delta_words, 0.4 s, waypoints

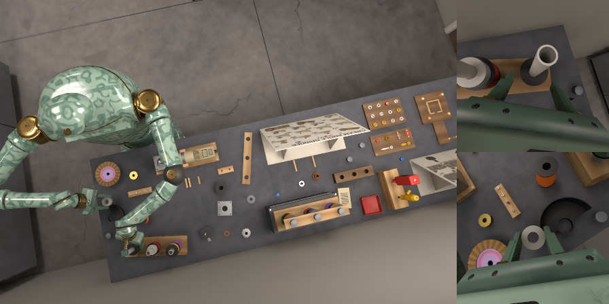R -575 1326 -80, 53 84 -9, -16 0 -99, 44. L -438 1315 -275, -13 84 -52, -97 0 24, 74. Base. Camera 1405, 1 99 12, 100 -1 0

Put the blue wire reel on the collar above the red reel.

R right 21 up 24 near 35 tipnear 1 cw 10 tipright 2 close 10 L right 36 up 41 away 40 tipaway 0 B500500500
